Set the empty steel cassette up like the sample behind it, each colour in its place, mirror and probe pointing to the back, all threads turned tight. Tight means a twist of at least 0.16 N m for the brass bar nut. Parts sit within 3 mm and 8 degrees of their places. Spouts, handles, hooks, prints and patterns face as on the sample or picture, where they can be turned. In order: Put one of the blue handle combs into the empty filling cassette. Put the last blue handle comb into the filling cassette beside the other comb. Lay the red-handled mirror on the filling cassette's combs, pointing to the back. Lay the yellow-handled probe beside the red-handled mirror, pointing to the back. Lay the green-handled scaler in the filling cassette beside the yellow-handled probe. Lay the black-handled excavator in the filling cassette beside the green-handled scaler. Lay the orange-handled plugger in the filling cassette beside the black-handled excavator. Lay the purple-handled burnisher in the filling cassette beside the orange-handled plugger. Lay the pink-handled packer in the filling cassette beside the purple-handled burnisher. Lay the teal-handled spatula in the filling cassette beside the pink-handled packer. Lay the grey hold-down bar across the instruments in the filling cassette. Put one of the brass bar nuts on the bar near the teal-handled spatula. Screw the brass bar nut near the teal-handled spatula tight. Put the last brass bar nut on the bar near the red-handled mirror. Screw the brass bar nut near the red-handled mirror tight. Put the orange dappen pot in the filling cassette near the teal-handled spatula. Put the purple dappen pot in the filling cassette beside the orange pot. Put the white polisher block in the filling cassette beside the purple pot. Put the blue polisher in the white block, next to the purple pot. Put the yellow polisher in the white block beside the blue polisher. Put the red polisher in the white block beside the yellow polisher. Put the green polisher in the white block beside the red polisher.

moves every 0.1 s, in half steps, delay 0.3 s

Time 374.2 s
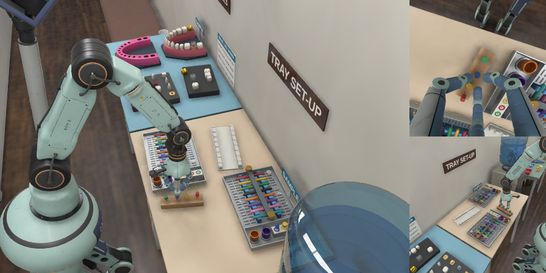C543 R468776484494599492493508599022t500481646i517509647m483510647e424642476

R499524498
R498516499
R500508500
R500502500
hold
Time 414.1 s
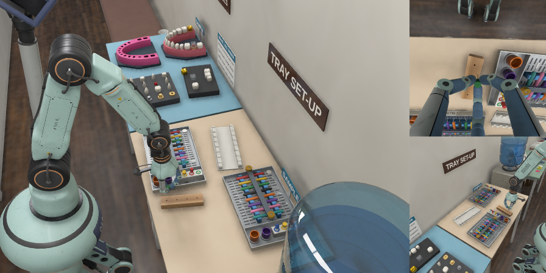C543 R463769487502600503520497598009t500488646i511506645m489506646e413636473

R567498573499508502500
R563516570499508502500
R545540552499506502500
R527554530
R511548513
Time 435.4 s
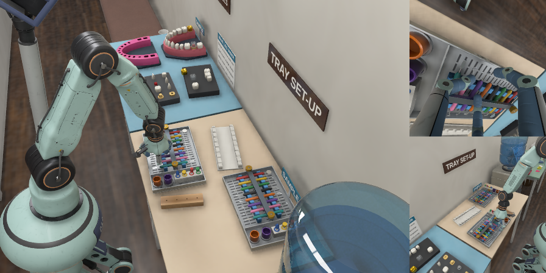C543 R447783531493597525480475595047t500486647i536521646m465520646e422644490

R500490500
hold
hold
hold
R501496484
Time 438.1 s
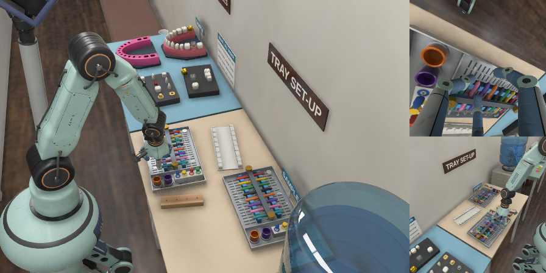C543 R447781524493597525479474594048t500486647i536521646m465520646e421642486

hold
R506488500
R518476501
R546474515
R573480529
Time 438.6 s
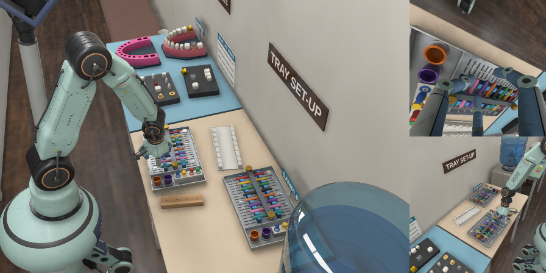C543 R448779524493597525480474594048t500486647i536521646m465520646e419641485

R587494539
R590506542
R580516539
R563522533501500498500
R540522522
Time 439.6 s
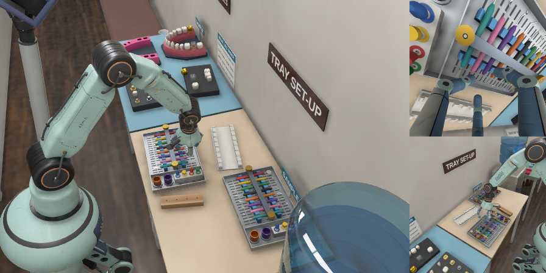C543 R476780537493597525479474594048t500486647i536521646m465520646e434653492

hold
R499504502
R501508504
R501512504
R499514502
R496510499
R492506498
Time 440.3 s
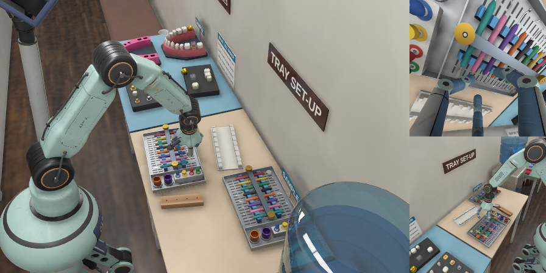C543 R476781538493597525479474594048t500486647i536521646m465520646e434653493

hold
hold
R502492501
R504486501
R502484501
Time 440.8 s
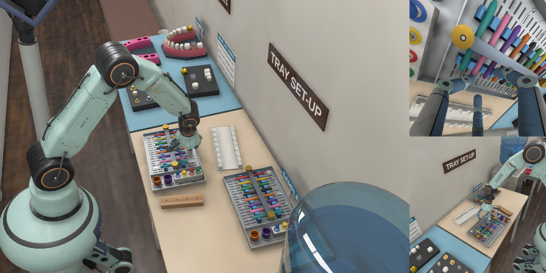C543 R475783538493597525479474594048t500486647i536521646m465520646e435654493

R500486500
R500490500
hold
hold
hold
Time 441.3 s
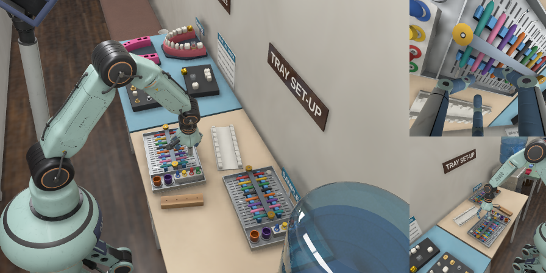C543 R476780538493597525479474594048t500486647i536521646m465520646e433652492

R501488496
R498474493499500498500
R484454489493500496500
R471438485485500496500
R461428483478500496500
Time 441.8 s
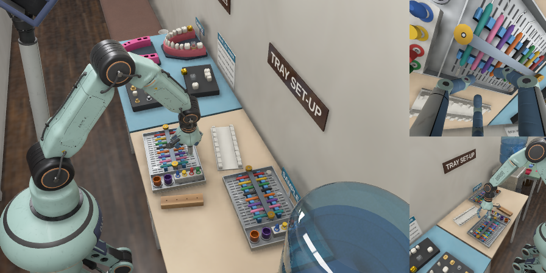C543 R476777537494597524479475594048t500486647i536521646m465520646e431650491

R459426484474500495500
R463436485477500493500
R468448489483500495500
R479466492488500499500
R489480495492500500500
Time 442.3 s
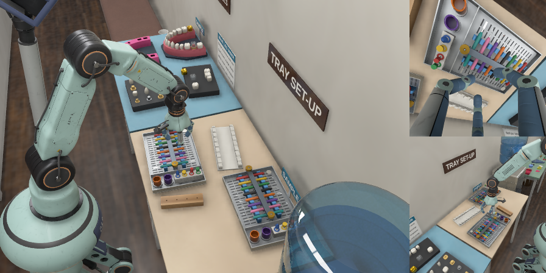C543 R467759532499600507478493597048t500486647i536521646m465521646e416640486

R496492499
R498498499
hold
R500500500
hold
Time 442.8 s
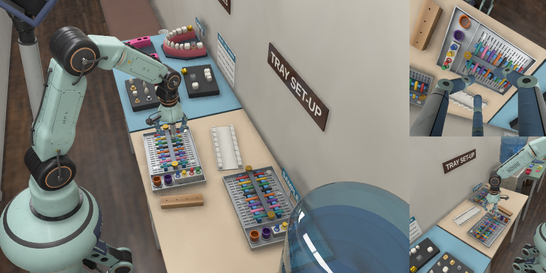C543 R463754531500600501478499598048t500486647i536521646m465521646e412638485

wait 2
Rt500480500i498499500m501499500
Rt500465500i509505500m491505500
Rt500458500i519511500m481511500
Rt500461500i524514500m476514500
Rt500465500i528516500m472516500
Rt500477499
hold
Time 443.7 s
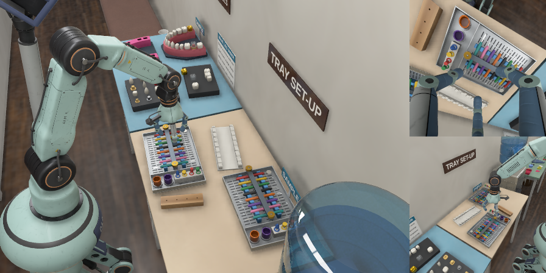C543 R463754531500600501478499598092t500448648i547527647m453527647e412638485

hold
Rt500498500
Rt500498500
Rt500500499
Rt500501500
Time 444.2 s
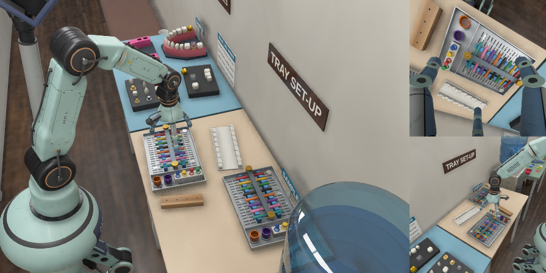C543 R463754531500600501478499598142t500419647i571541647m429541647e412638485

hold
hold
hold
hold
hold
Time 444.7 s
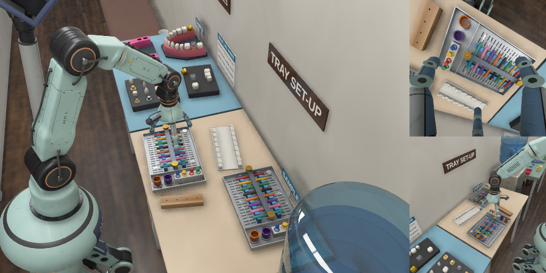C543 R463754531500600501478499598142t500418647i571541647m429541647e412638485

hold
hold
hold
hold
hold
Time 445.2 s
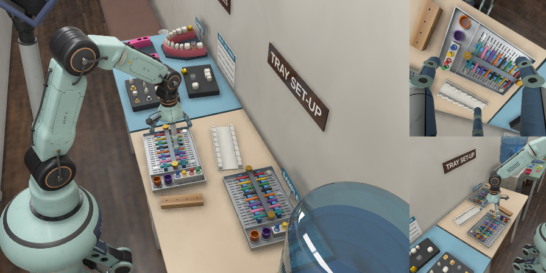C543 R463754531500600501478499598142t500418647i571541647m429541647e412638485

done
